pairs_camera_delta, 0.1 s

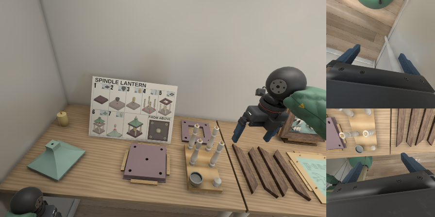R 298 100 571, -12 80 59, 98 2 18, 110. L -485 479 694, -12 80 59, -98 -2 -18, 110. Camera 1528, 12 -80 -59

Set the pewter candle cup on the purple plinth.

R: position x=-32 y=+26 z=+14 rotation rx=-0.2 ry=+0.8 rz=+0.6 grip=-22 | L: position x=+0 y=+0 z=+0 rotation rx=+0.1 ry=+0.0 rz=+0.0
